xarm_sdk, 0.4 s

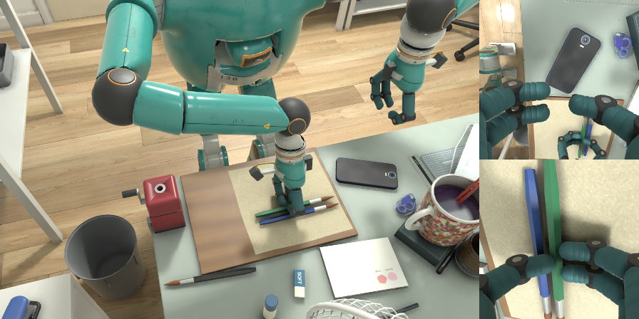R 525 -1 14, 25 1 -97, -97 -2 -25, 5, tips 0 -13 129, 12 9 130, -12 9 130. L 446 220 179, 0 0 -100, 100 2 0, 16, tips 0 17 129, 12 -16 130, -12 -16 130. Base. Camera 931 -219 767, -59 15 -79, 25 97 0
right.set_servo_cartesian([524.7, -1.4, 14.2, -165.2, 0.1, -88.6])
right.set_gripper_position(32)
right.move_thumb(0.0, -13.3, 129.1)
right.move_index(11.5, 8.5, 130.1)
right.move_middle(-11.5, 8.5, 130.1)
left.set_servo_cartesian([446.0, 220.4, 179.3, -179.9, -0.1, 91.0])
left.set_gripper_position(107)
left.move_thumb(0.0, 17.2, 129.3)
left.move_index(11.5, -15.7, 130.3)
left.move_middle(-11.5, -15.7, 130.5)
base.move(0.0, 0.0, 0.0)

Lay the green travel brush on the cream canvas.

right.set_servo_cartesian([524.6, -1.4, 14.3, -165.2, 0.1, -88.6])
right.set_gripper_position(68)
right.move_thumb(0.0, -16.5, 129.1)
right.move_index(11.5, 11.6, 130.5)
right.move_middle(-11.5, 11.7, 130.4)
left.set_gripper_position(104)
left.move_thumb(0.0, 17.7, 129.3)
left.move_index(11.5, -15.3, 130.3)
left.move_middle(-11.5, -15.1, 130.4)
